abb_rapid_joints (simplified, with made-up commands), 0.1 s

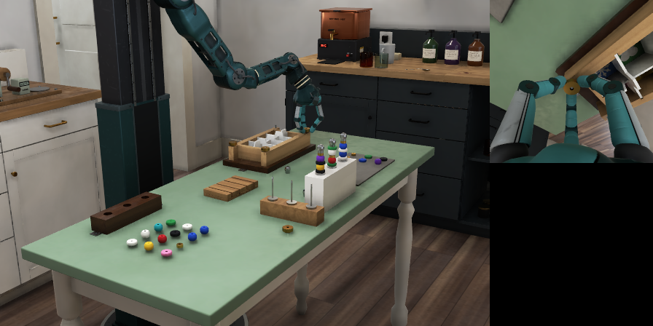R joints -77 31 68 -33 -77 -122, 253 480 81, 0 0 -100, -94 -34 1, 21, tips 0 -19 152, 17 10 152, -16 9 152. Torso joints 762. Base. Camera 1353 -1413 644, -56 77 -30, 81 58 -2
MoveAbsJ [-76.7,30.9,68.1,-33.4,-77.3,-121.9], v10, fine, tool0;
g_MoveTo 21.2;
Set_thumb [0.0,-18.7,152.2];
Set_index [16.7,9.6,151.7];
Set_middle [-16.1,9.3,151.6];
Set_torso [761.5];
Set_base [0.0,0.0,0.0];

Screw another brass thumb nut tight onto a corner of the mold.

MoveAbsJ [-78.1,38.7,53.8,-39.7,-90.7,-93.3], v600, fine, tool0;
g_MoveTo 5.9;
Set_thumb [0.0,-9.7,148.2];
Set_index [6.7,3.6,146.7];
Set_middle [-6.1,3.3,146.6];
